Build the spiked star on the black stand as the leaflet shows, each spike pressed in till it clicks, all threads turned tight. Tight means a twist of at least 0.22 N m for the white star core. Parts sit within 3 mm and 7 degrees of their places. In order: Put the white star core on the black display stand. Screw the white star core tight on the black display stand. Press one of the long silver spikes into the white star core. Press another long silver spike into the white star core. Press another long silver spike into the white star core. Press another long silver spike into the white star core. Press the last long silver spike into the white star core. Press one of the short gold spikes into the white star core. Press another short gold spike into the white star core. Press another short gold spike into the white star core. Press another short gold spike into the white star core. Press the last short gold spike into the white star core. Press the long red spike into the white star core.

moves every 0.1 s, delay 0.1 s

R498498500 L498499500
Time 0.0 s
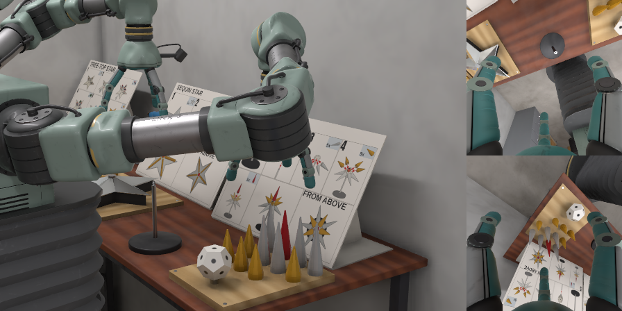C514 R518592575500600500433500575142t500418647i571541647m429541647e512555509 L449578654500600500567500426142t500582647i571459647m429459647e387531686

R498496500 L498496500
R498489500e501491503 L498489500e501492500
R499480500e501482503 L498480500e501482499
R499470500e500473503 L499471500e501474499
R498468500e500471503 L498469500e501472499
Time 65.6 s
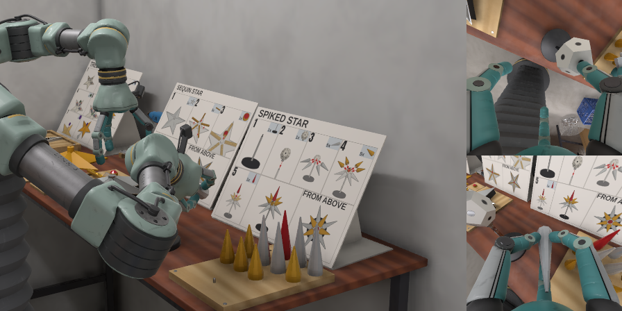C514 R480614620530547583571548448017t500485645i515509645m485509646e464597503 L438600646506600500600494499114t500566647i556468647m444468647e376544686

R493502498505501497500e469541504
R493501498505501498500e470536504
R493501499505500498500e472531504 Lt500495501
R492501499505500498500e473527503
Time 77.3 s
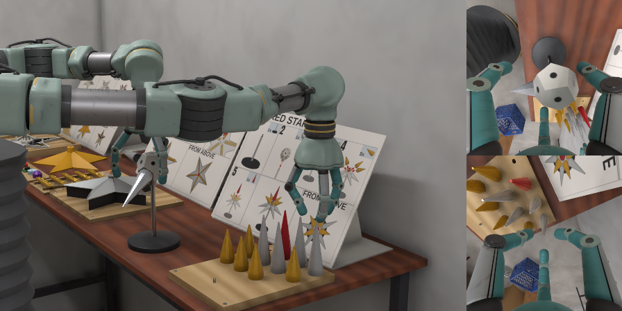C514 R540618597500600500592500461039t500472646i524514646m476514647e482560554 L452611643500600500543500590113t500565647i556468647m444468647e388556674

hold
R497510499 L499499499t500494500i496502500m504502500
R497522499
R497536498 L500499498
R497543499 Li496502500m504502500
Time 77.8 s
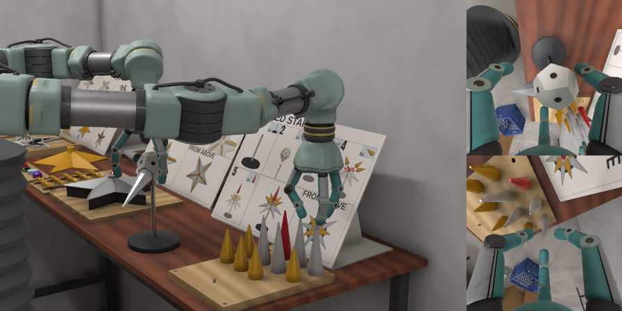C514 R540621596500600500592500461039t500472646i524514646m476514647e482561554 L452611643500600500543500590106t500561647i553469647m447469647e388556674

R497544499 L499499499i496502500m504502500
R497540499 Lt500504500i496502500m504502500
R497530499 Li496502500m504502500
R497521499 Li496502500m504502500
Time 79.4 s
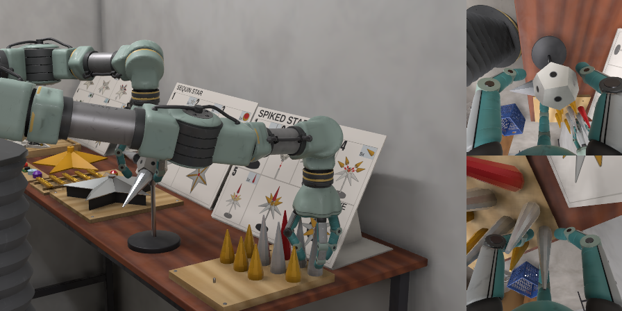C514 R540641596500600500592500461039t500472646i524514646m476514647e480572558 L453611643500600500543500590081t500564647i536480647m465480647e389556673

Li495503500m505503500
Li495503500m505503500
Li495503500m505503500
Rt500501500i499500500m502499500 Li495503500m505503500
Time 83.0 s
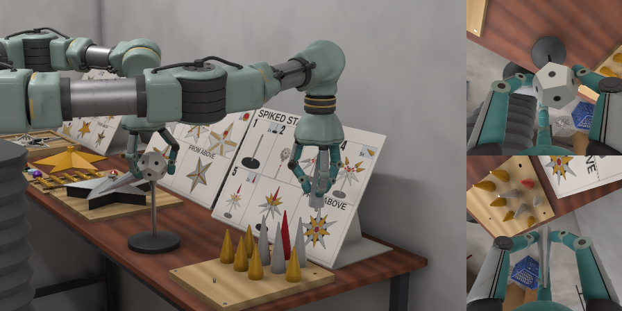C514 R540606596500600500592500461018t500483646i516509646m486508646e483552552 L451611645500600500600500509054t500557646i521486647m481487647e387550676

hold
L498496499
hold
R497499499
R497499499
R497499499
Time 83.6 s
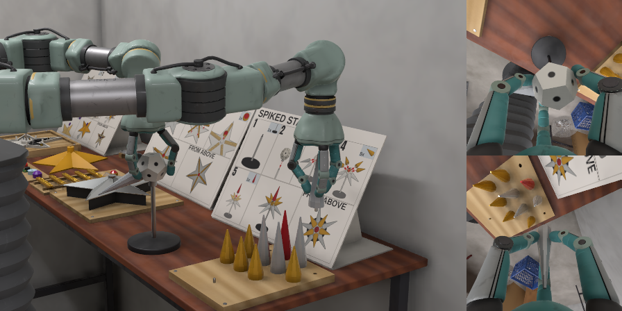C514 R539606596500600500592500461018t500483646i516509646m486508646e483552552 L451611645500600500600500509054t500556646i521486647m480487647e387550676

hold
hold
R489499501505501499500 Lt500484499i480512489m520510490
R480500502510502498500t500523487i470483478m530484478 L498500499500501500500t500493500i490506496m509504496
R472500502515503497500t500527484i466481473m533482473 Lt500501500i501500500m499500500
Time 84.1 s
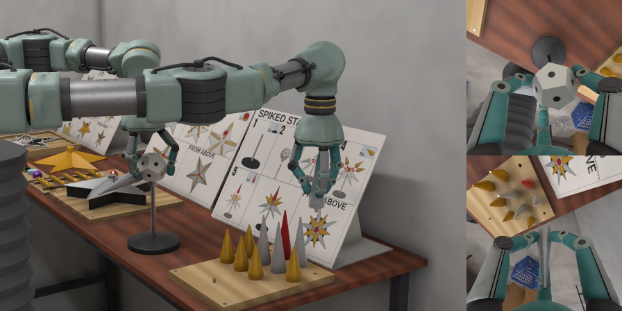C514 R539606596500600501592500461018t500483646i516509646m486508646e483553552 L451611645500600500600500509054t500556646i521486647m480487647e387550676

R465500503520504496500m533481472 Lt500502500i501499500m499499500
R460500504524505496500 Lt500503500i502499500m498499500
R454501506529506496500 Lt500504500i502499500m497498500
R448501507533507496500 Lt500508500i512493499m487493500
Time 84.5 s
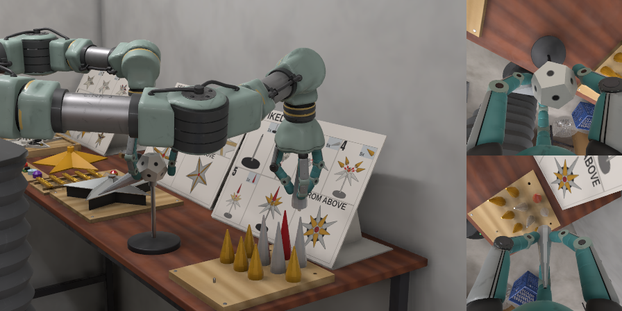C514 R529607598505598521590505458017t500483646i515509646m487508646e483561530 L451611644500600500600500508059t500559646i524484647m479486647e387550675

R443502508536507496500 L498495501t500513500i530484498m473486500
R440503508538507497500 L498485501t500516501i531484499m469484500
R439505509538506498500e466516434 L498474501t500507500i521490499
R440507510538505499500 L498464500t500503500i508496500
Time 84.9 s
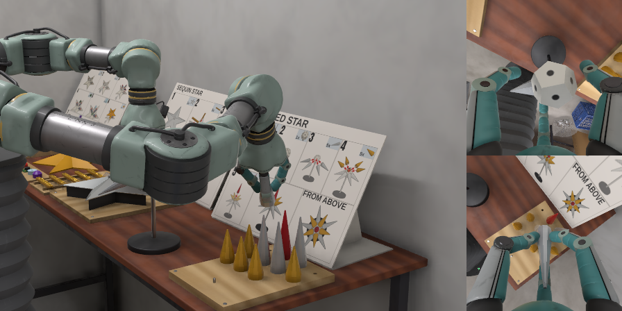C514 R513608601512583555587517455017t500483646i515509646m487508646e475572506 L451610644500600500600500508105t500573647i548471647m456473648e387550676

R443508510537504499500 L496462500t500498499i502499500
R448509509533503499500 L488469500t500497499
R453509508530502500500 L479479499t500494500
R455509509527501500500 L473487499t500494500
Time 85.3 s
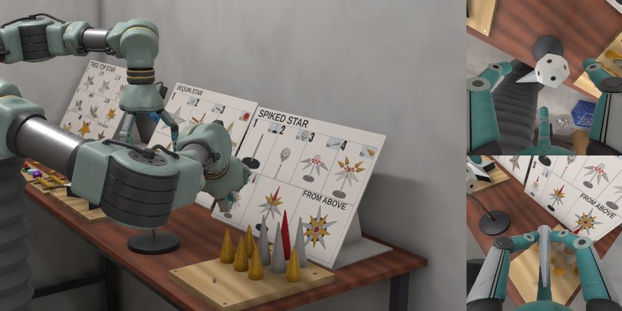C514 R495611604518553583585534460017t500483646i515509646m487508646e465574488 L450599644500600500600500508119t500574646i557467647m445467647e386542676

R454511509528500501500 L473496499t500494500
R453513508528501501500 L476503499t500495500
R451515507531501501500 L481508498
R448516508534501500500 L487511499t500499500
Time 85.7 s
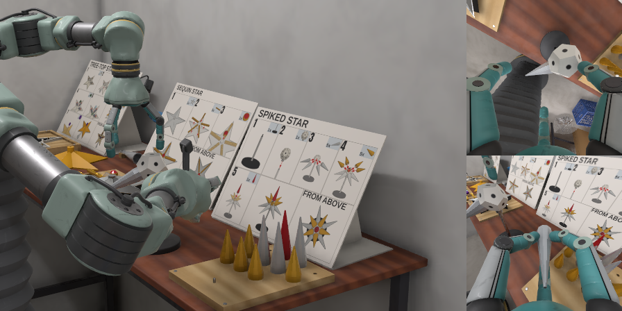C514 R480613608518525595585546472017t500483646i515509646m487508646e454591483 L442597644500600500600500508114t500566646i557467647m444467647e381541681

R445517510536501500500e440570515 L492513499
R442517512538500500500e449559523 L494515500
R446515517536500500500 L494515500
R453513524533499499500
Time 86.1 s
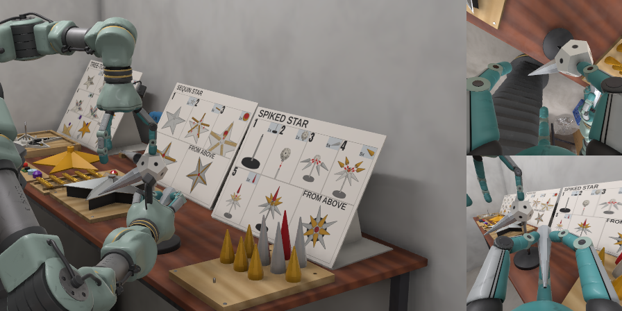C514 R462618611518486597584554492017t500483646i515509646m487508646e433616486 L439599643502600500600498508114t500566646i557467647m444467647e379543683

R466507531525498499500
R482502532515498499500 Lt500495502
R495498526
Lt500494503
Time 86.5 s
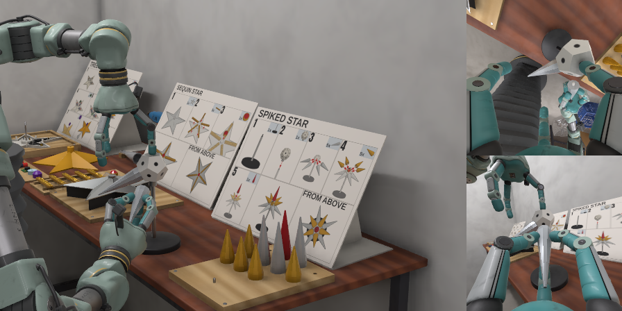C514 R449621619517456588584554510017t500483646i515509646m487508646e425629500 L438600643505600501600495508116t500568645i557467647m444467647e378545684

R501498506 L498511500
Ri466481472m532481474 Lt500494502
Lt500494502
Lt500493502
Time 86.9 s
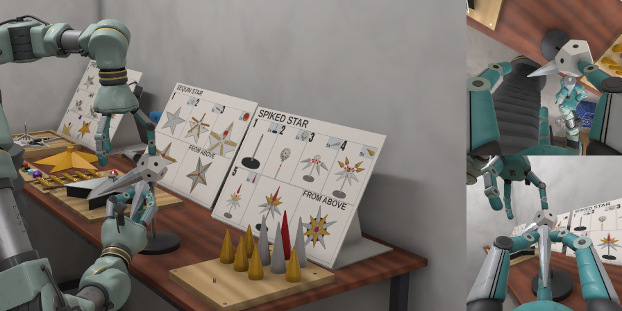C514 R450620623517455588584553511017t500483646i515509646m487508646e425631504 L438600643506600501599494508115t500567647i557467647m444467647e378545684

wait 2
R501499500 Lt500493501
R502500501
R503500501 Lt500492501
hold
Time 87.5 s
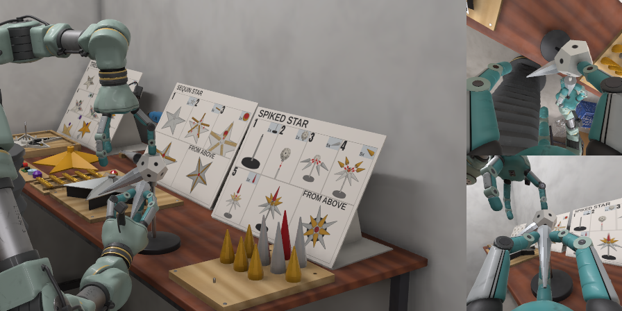C514 R450620623517455588584553511017t500483646i515509646m487508646e426631504 L438600644506600501599494508114t500566646i557467647m444467647e378545684

hold
hold
R500497507502501500500
R501495514503501500500
R502493519 Lt500492502
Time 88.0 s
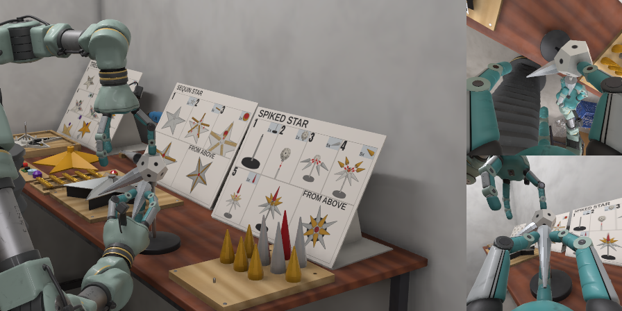C514 R451620623517455588584553511017t500483646i515509646m487508646e426631505 L439600644506600501599494508114t500566646i557467647m444467647e378545684

R503492519
R503492516
R502492514 Lt500491502
R502493512e506501510
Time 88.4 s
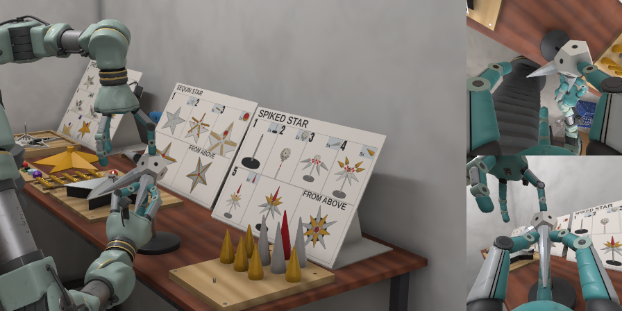C514 R451618629518453586584553512017t500483646i515509646m487508646e426633511 L438600644506600501599494508114t500566647i557467647m444467647e378545684

R502493511e508500510 L496511499
R502494511e507500510 L496511497
R502492514e506502512 L495511496
R502492514t500526483i466480473m532481472e504502512
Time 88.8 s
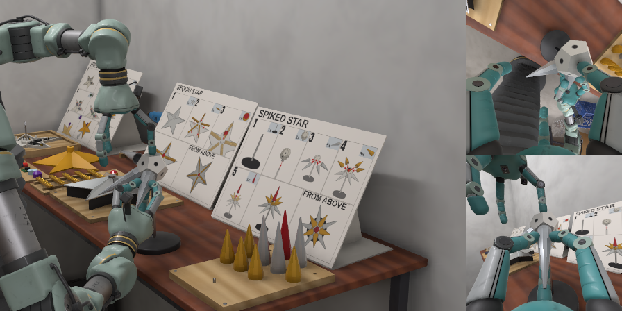C514 R452617631518453586584553512017t500483646i515509646m487508646e428633513 L438600643506600501599494509114t500566647i557467647m444467647e378545684

Re503502510 L495512496t500490501
hold
Ri466482474m531482474 Lt500488502
Lt500487502
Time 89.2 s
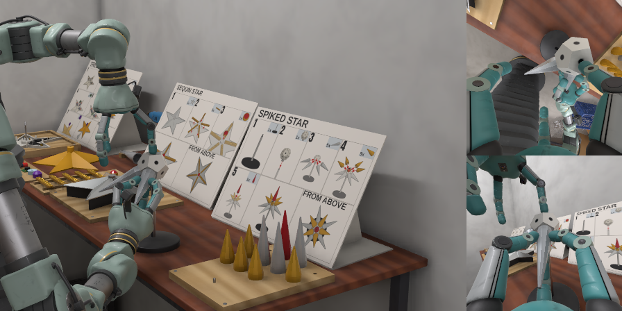C514 R452616633518453587584553512017t500482645i516508645m488507645e428634514 L438600643507600501599493511116t500568646i557467647m444467647e378545684

R502494507 Lt500486502
R502496505 L496512497
R501498500 L496512499499503508500t500485502
R500500496 L497512500
R500501493 Lt500485502
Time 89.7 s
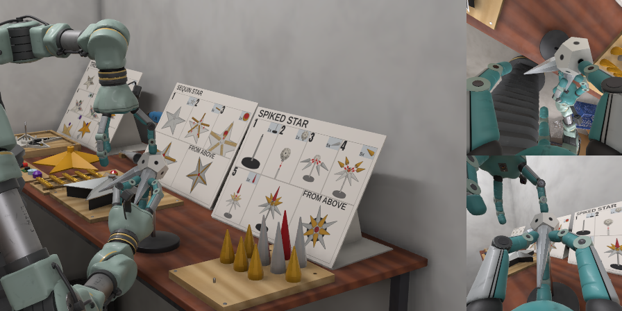C514 R452617633518453587584553512017t500482645i515507645m488507645e428634514 L438600643507600501599493510115t500567646i557467647m444467647e378545684

R500501494
L496511503
Lt500488501
hold
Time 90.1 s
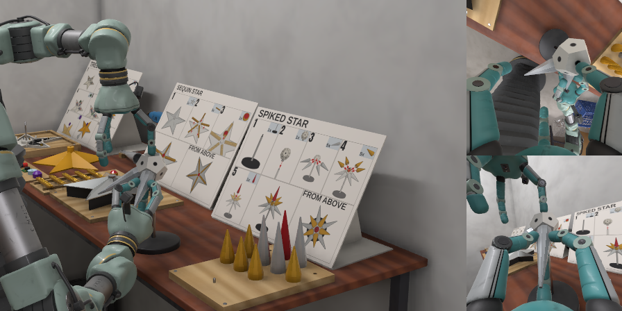C514 R452617632517453587584553512017t500482645i515508645m488507645e428633513 L439600643507600500599493507113t500564647i557467647m444467647e378545684

Lt500489501
hold
Rt500521489i474486482m526485481
Rt500508497i490495495m510495495 Lt500490502
Rt500499500i501500500m499500500
Rt500498500i502501500m499501500
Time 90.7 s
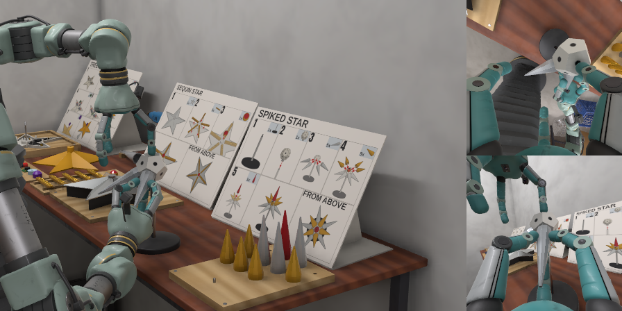C514 R452617632518453587584553512019t500481646i516508646m487507646e428633513 L439600643506600500600494507113t500564647i557467647m444467647e378545684

Rt500497499i503501499m498501499
Rt500497499i504502500m498502499 Lt500490502
Rt500493500i506504501m492506500 Lt500491501
Rt500495501i505504501m491506500
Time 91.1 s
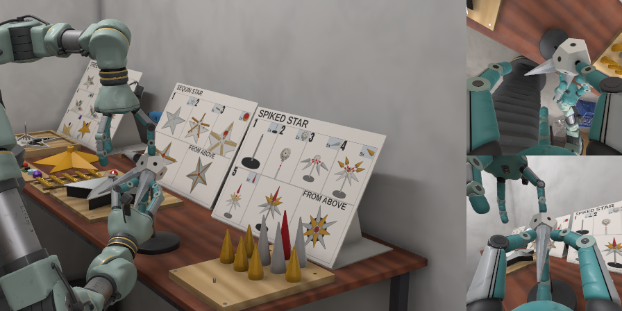C514 R452617630518453586584553512027t500477645i519510645m483509646e428633512 L439600643506600501600494507113t500564647i557467647m444467647e378545684

Ri504503501m494504501
Lt500492501
R498500499i501501500
R496506488
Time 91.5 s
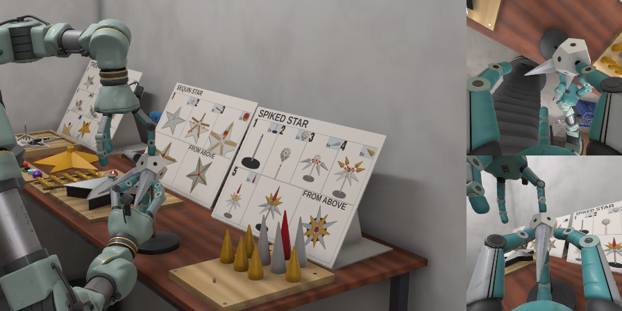C514 R452617630518453586584553512039t500472646i524513647m476514647e428633512 L439600643506600501600494507113t500564647i557467647m444467647e378545684

R493513476 L496510502
R491521462 L496500502t500493502
R492522455499501500500 L497490501500496507500
R506513459490502500500 L504486500499480507500
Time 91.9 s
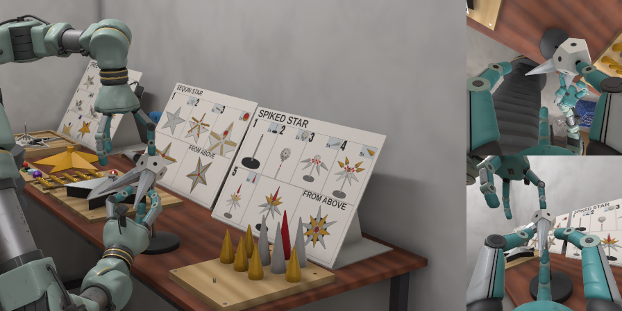C514 R450622622518453587584553512039t500472646i524513646m476514647e427632506 L438600643505600500600495507113t500564647i557467647m444467647e378544684

R522499467479502500500 L513485497499462504500
R537484479471502500500 L520488495499448502500t500504499
R544477487466501500500 L524493494500441501500t500507499e520507479
R546474494465501500500 L525497495500439501500t500506499e522512477
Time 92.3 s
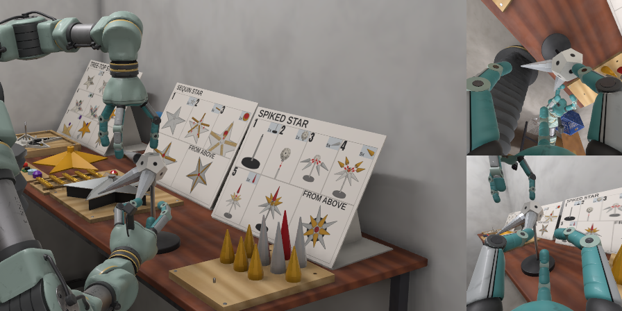C514 R458623612520474594584554497039t500472646i524513646m476514647e430622492 L443596643501600500588500547110t500560648i557467647m444467647e382542680

R545473496464500500500 L525499496500438500500t500503499
R547473497463499500500 L521505497500446500500
R549473496462499501500 L516514497501458499500
R550476496463499501500 L509523498501473500500
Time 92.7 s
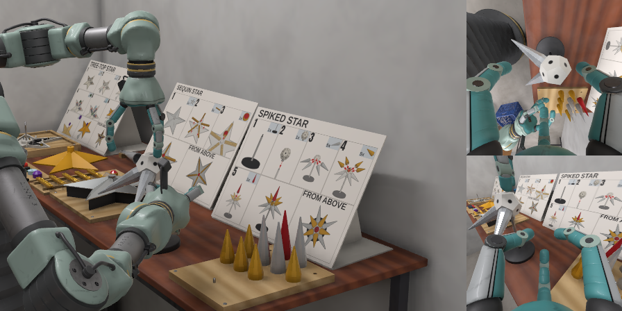C514 R474616611519514597585548476039t500472646i524513646m476514647e440611486 L451596641500600500539500592113t500564647i557467647m444467647e388546673

R548481495465499501500e561437517 L504528499
R546486495466498501500e552446524 L500529500
R544490495467497501500 L498525500500499499500
R543493496467496501500 L498521500
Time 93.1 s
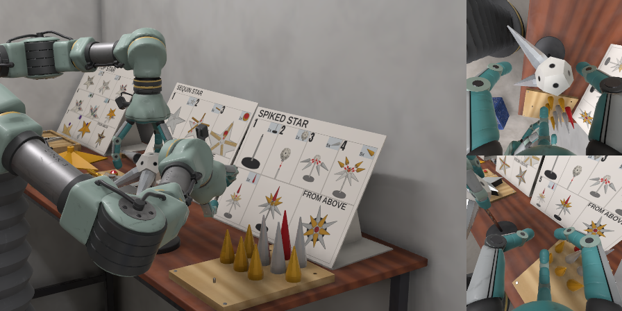C514 R491611610518551584585535461039t500472646i524513646m476514647e461591491 L454606641499600500523500597113t500565647i557467647m444467647e390552671

R545497497467495502500 L498513500
R547500498465494503500 L498507500
R550503499464494504500
R551504499462493504500
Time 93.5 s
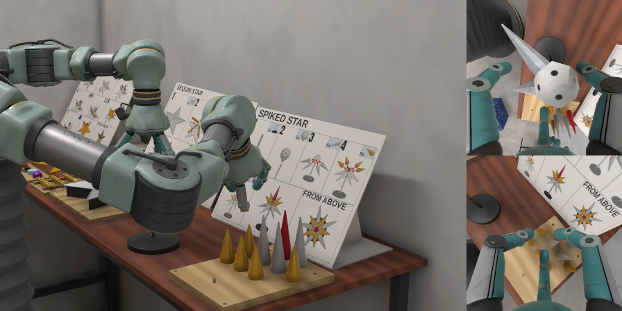C514 R507612608512579560587521455039t500472646i524513646m476514647e473581506 L453611641500600500523500597113t500565647i557467647m444467647e390557672

R549504500464493504500
R544503500467493504500
R540503499470494504500
R535505499474495503500
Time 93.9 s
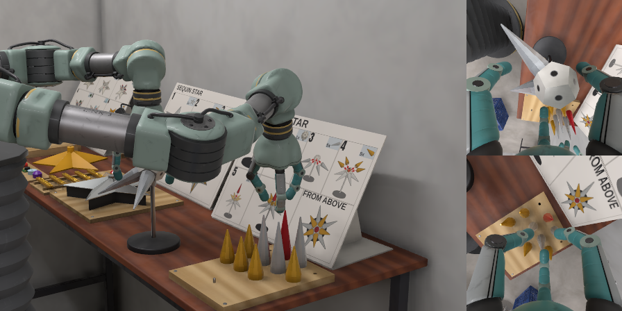C514 R523615608504597525590507457039t500472646i524513646m476514647e482570531 L454611641500600500523500597113t500565647i557467647m444467647e390557672

R529508499478496503500
R519508499485497501500
hold
hold
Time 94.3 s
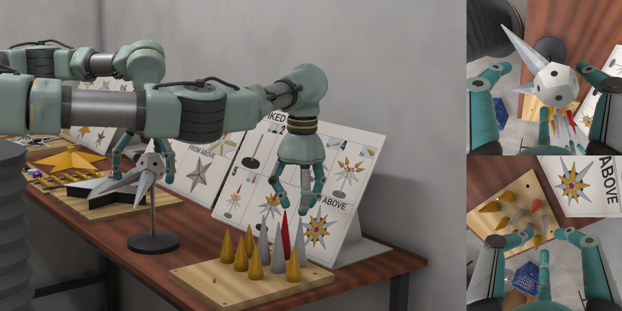C514 R533618607499600502592501460039t500472646i524513646m476514647e482561555 L453611641500600500523500597113t500565647i557467647m444467647e390557672

R498499499
R498498499500500500500
hold
hold
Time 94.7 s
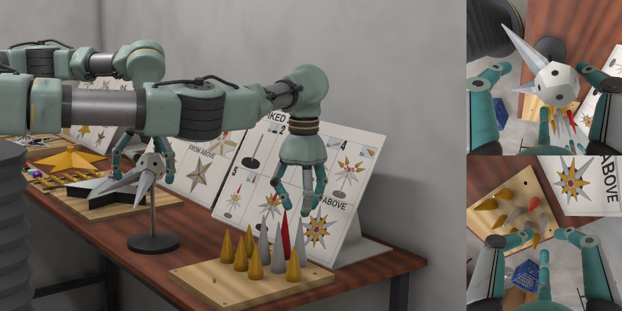C514 R533618606500600500592500461039t500472646i524513646m476514647e482560557 L453611641500600500523500597113t500565647i557467647m444467647e390557672

hold
R497499500
hold
R496498499
R494498499
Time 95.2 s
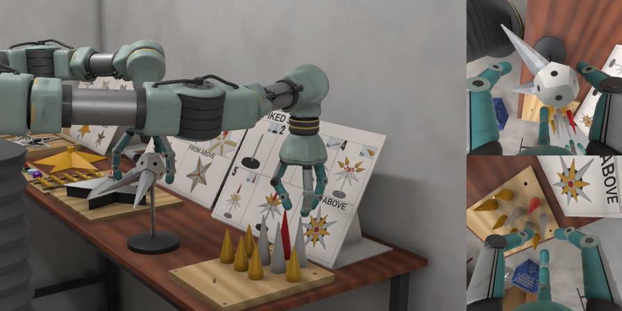C514 R533619607500600500592500461039t500472646i524513646m476514647e481560558 L453611641500600500523500597113t500565647i557467647m444467647e390557672

hold
hold
hold
R498509500 L499500501t500498500i499501500
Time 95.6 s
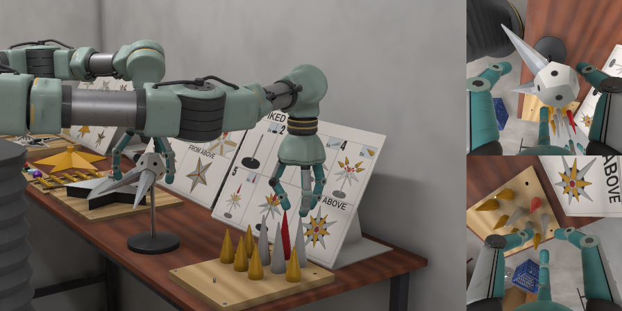C514 R532618607500600500592500461039t500472646i524513646m476514647e482560556 L453611641500600500523500597113t500565647i557467647m444467647e390557672

R498521500500500499500 Lt500494500i496502500m503502500
R498535500 L499501501t500495500
R498542499 Li496502500
R498543499 Li496503500m503502500
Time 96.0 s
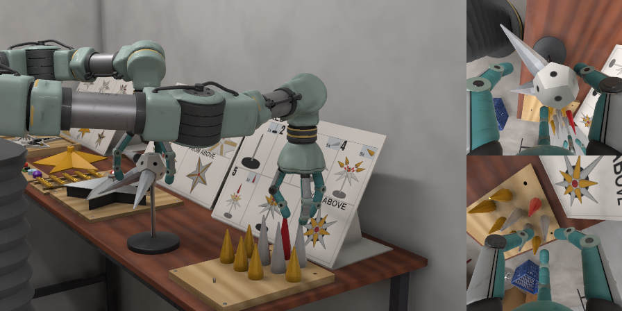C514 R533624607500600500592500461039t500472646i524513646m476514647e481564557 L454611641500600500523500597107t500560647i554469647m446469647e390557672

R498539499 Lt500499500i496503500m503502500
R498530500 L498498500t500498500i496503500m503502500
R498520500 Lt500502500i496502500m503502500
R497510499 Li496502500m503502500
